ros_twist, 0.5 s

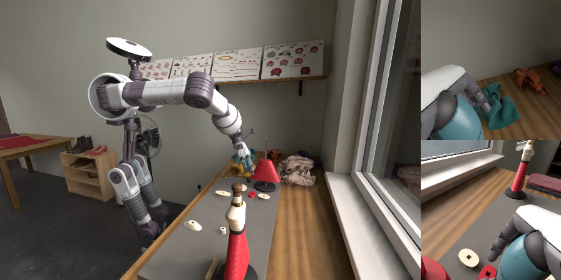R 711 -107 945, 38 -6 -92, -11 -99 2, 17, tips 22 30 153, 23 81 155, 9 54 92. L 572 244 1123, 38 -9 -92, -24 -97 0, 43, tips 22 -14 153, 22 -101 155, 9 -54 93. Base. Camera 639 -1113 1378, -14 96 -25, 99 14 -4

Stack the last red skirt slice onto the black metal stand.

right_twist: {linear: {x: -0.003, y: -0.068, z: -0.098}, angular: {x: -0.01, y: -0.01, z: 0.15}}
right_gripper: {position: 0.003}
right_thumb: {thumb_x: 0.000, thumb_y: 0.014, thumb_z: 0.000}
right_index: {index_x: 0.002, index_y: -0.019, index_z: 0.000}
right_middle: {middle_x: 0.000, middle_y: 0.000, middle_z: 0.002}
left_twist: {linear: {x: 0.000, y: 0.000, z: 0.000}, angular: {x: 0.00, y: 0.00, z: 0.00}}
left_gripper: {position: 0.043}
left_thumb: {thumb_x: 0.000, thumb_y: 0.000, thumb_z: 0.000}
left_index: {index_x: 0.000, index_y: 0.000, index_z: 0.000}
left_middle: {middle_x: 0.000, middle_y: 0.000, middle_z: 0.000}
cmd_vel: {linear: {x: 0.000, y: 0.000}, angular: {z: 0.000}}
